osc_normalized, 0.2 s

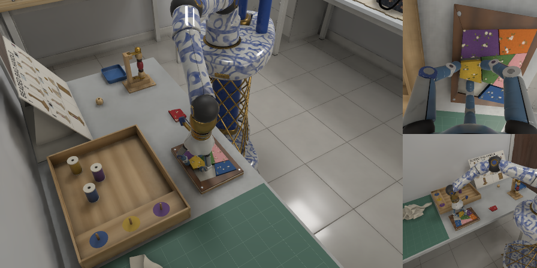R 624 39 34, -10 -13 -99, -38 92 -8, 43, tips 0 -28 146, 27 15 146, -26 15 147. Base. Camera 1263 219 808, -69 -18 -70, -25 97 0

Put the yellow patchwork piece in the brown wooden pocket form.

[0.000, 0.000, 0.000, 0.000, 0.000, 0.000, 0.60, 0.000, -0.013, 0.004, 0.015, 0.009, 0.009, -0.006, 0.009, 0.003, 0.000, 0.000, 0.000]
